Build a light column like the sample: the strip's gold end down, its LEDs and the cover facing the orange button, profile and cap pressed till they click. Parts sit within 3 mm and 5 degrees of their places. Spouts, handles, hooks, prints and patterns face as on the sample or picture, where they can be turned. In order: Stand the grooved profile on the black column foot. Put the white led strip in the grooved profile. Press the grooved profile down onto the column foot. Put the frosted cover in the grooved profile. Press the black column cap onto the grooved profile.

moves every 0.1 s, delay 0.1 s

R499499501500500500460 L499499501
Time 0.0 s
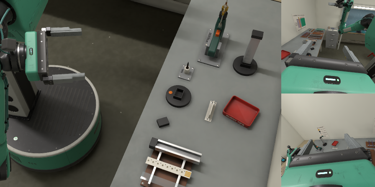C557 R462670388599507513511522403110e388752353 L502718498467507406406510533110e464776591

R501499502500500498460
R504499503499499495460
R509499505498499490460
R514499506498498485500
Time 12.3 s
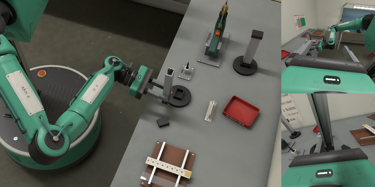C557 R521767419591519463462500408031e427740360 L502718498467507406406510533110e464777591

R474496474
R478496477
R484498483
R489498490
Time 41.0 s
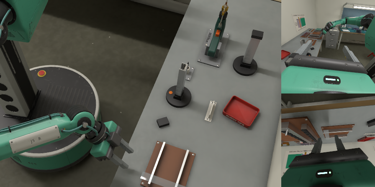C557 R489770360561576476533503594045e369715341 L502719498467507406406510533110e464776591

R503509497
R502504499500501500500
hold
hold
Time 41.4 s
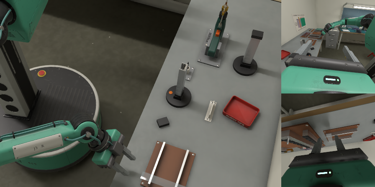C557 R490774358560577477537500593045e370717341 L502719498467507406406510533110e464776591

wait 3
R500498502
hold
hold
R499498501
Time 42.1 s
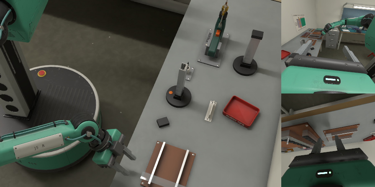C557 R490774358560577476537500593045e370718341 L502719498467507406406510533110e464776591

hold
R499499501
R501501500
R504505499
R508509498
R511513496500499500500
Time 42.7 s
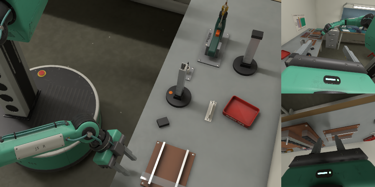C557 R491775358560577476537500593045e371721341 L502719498467507406406510533110e464776591

R513515496
R513515496
R511513497
R508510498
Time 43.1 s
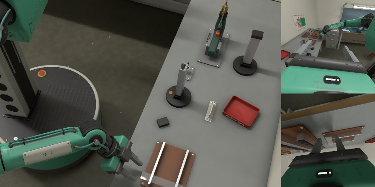C557 R497782355560577477536500593045e375729343 L502719498467507406406510533110e464776591

R505505499
R502502499
hold
hold
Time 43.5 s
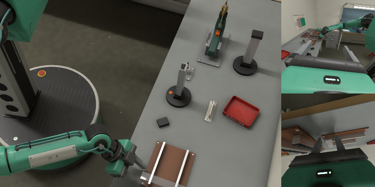C557 R499784355560577477536500593045e376731344 L502719498467507406406510533110e464776591

hold
R499499501500500500474
hold
hold
R500498501
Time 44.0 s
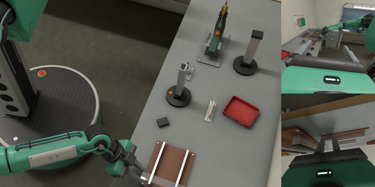C557 R499785355560577477536500593024e376731344 L502719498467507406406510533110e464776591

hold
R499498501500500500494
hold
hold
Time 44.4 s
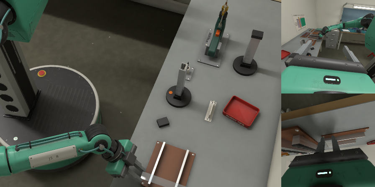C557 R499785355560577477536500593024e377731344 L502719498467507406406510533110e464776591

hold
R500494501
R500488501499499500500
R501478504497497500500
R502469508495494501500
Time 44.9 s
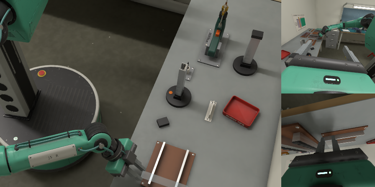C557 R499780355560576477534501594024e377730343 L502719498467507406406510533110e464776591

R505458514490488503500
R508448519486483504500
R511444524482478505500
R512442528479475505500
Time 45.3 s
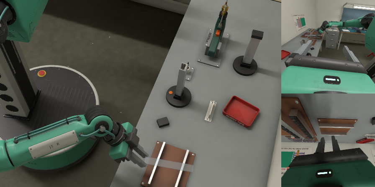C557 R502763361561576476517517597024e380728343 L502719498467507406406510533110e464776591

R513443530477474506500e535500503
R513444530476473506500
R514446531476473506500
R514449531476473507500
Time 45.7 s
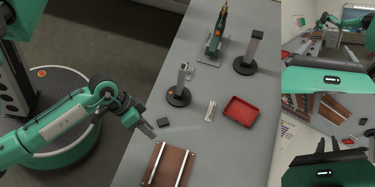C557 R508738374563573475473551582024e397727344 L502719498467507406406510533110e464776591

R514452532475472507500
R514455532475472507500
R514459532474473507500
R514463531474474507500
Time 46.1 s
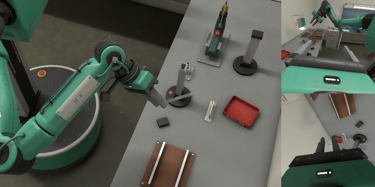C557 R514721386565572475444567548024e411724347 L502719498467507406406510533110e464776591

R514465531474474507500
R513468531475474507500
R513472532475474507500
R513475532474474507500
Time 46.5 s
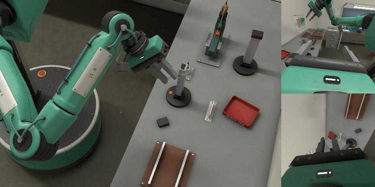C557 R520707398567569473427569497024e427717353 L502719498467507406406510533110e464776591

R514479531474474507500
R514482531474474507500
R513485531473475508500
R513488531473475508500
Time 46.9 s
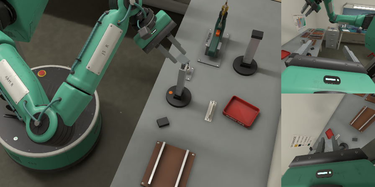C557 R526699411569567473431550447024e439708360 L502719498467507406406510533110e464776591

R513492531473475508500
R512496529475477507500
R510499525479480506500
R508503519484485505500
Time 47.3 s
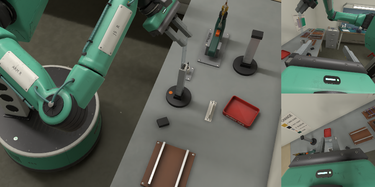C557 R533697425571564472454512412024e448698368 L502719498467507406406510533110e464776591

R504505512489490503500
R501505507494495501500
R500502503498498500500
hold
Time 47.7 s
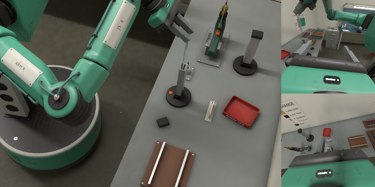C557 R534699428572563471462501408024e450698370 L502719498467507406406510533110e464776591

R499499500
R498499500500500500500
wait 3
R498499499
hold
hold
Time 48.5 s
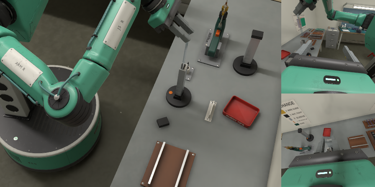C557 R534699428572563471462501407024e450698370 L502719498467507406406510533110e464776591

hold
R499500503
R499501506
R499502509
